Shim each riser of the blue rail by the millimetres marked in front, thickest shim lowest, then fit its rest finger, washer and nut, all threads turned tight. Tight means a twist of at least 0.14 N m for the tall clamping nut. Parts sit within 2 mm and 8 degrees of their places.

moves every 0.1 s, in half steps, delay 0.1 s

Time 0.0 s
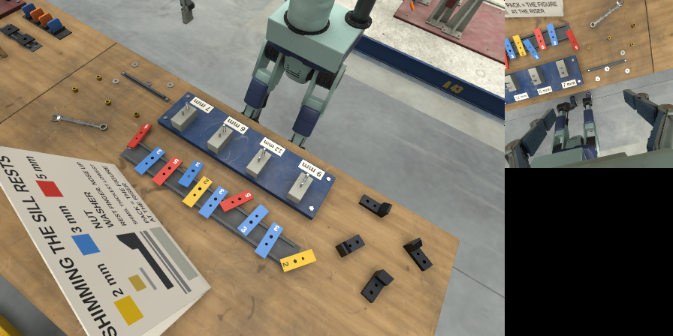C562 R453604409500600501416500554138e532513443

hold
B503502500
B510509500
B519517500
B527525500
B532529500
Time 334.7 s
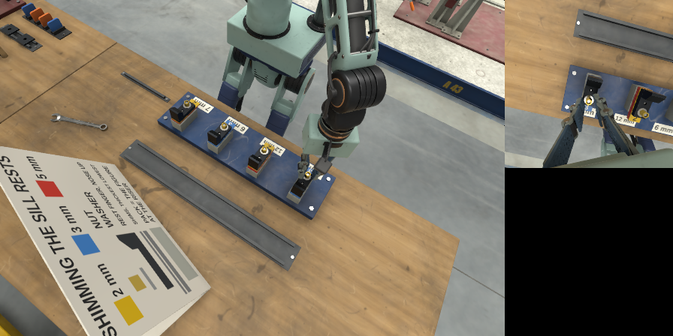C562 R545649326500600499401500484023e522527395

R500502500502384501500
R499500502502384501500
R500498500500384500500
R500500500499384502500
R500502500499384502500
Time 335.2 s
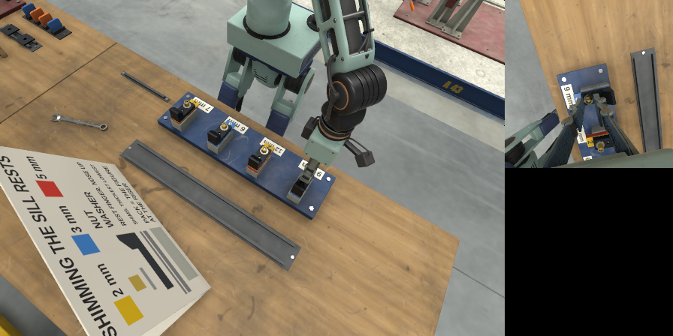C562 R545649326500600500469500405023e514529393

R500502500500384500500e459514489
R500500500500384500500
R500500500500384500500
R502500501500384500500
R500500500500392500500
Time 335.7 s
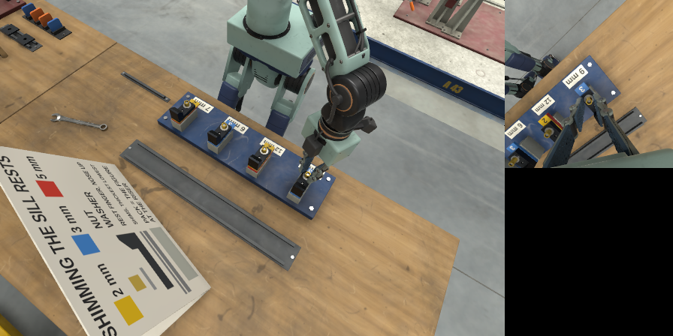C562 R546649326500600500570499428023e504533390

R498500499500434500500
R500500500500476500500
hold
hold
R500500500500500500486
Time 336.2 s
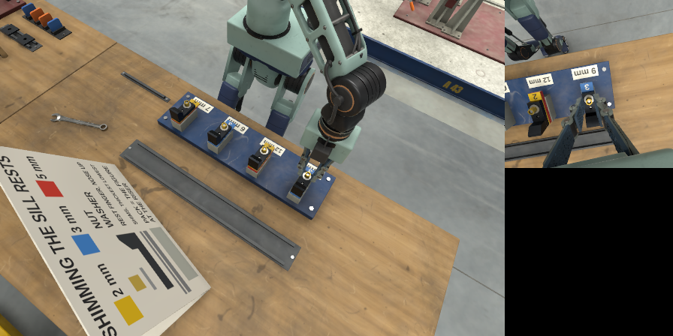C562 R546649326501600500588499452023e501534389

hold
hold
hold
hold
hold
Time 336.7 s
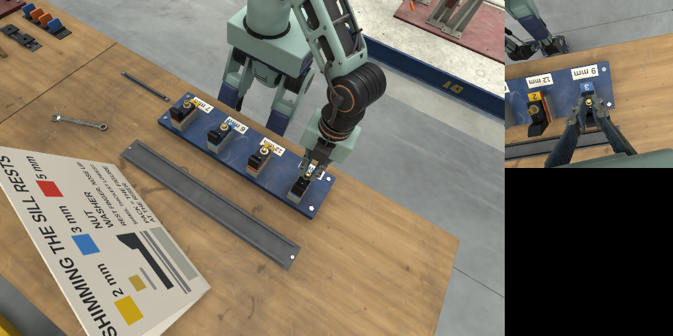C562 R546649326501600500588499452013e501534389

R498500499500510500500
R498500499500550500500
R498500499500592500500
R498500499500612500500
R498500499500616500500
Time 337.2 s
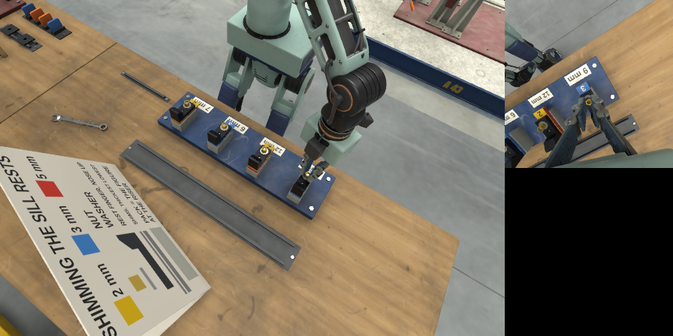C562 R546649326501600500548499412012e506532391

R498500499500616500500
R498500499500616500500
R498500499500616500500
R498500499500616500500
R498500499500616500500
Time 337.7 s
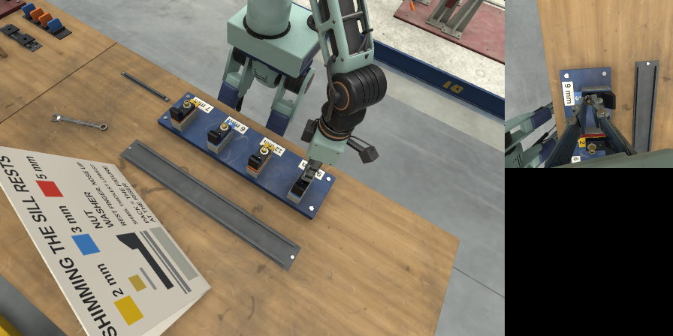C562 R546649326500600500444500417012e516528393

R498500499501616498500
R498500499501616498500
R500500500500618500500
R500500500500618500500
R500500500500614500500
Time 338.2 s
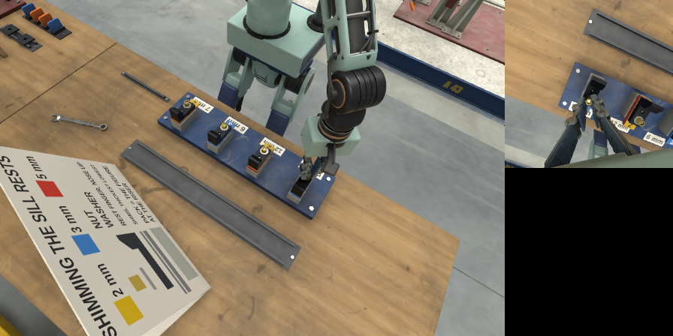C562 R545649326500600500401500512012e524527395

R498500499501614498500
R498500499501616498500
R498500499500616500500
R500500500500616500500
R500500500501616498500
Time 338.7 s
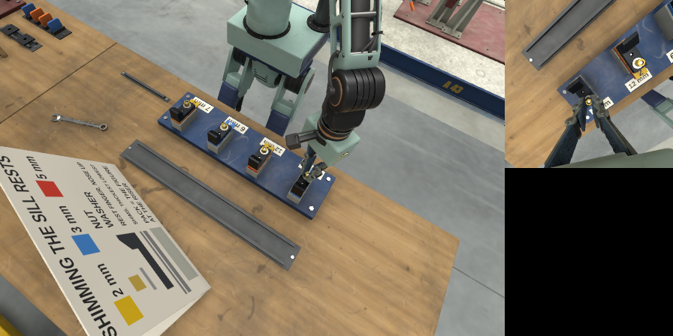C562 R545649327500600500464500593012e532526397

R498500499501616498500
R498500499502616501500
R500500500502616501500
R500500500500618500500
R498500499500608500500
